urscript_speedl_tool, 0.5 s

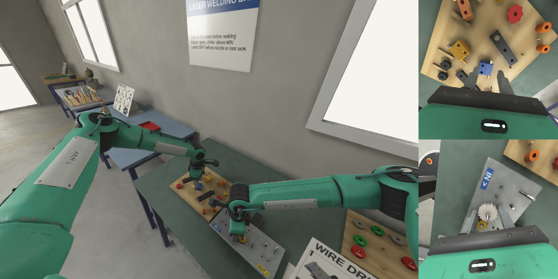R 99 626 297, 0 100 0, 13 0 99, 49. L -56 627 540, 1 100 0, -29 0 -96, 44. Base. Camera 689, 0 55 84, 100 0 0

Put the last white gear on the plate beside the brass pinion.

speedl(in_tool([-0.002, 0.000, -0.038, -0.02, 0.00, 0.00]), a=5) # right
rq_move(143) # right
speedl(in_tool([0.000, 0.000, 0.000, 0.00, 0.00, 0.00]), a=5) # left
rq_move(153) # left
set_base([0.000, 0.000, 0.000])
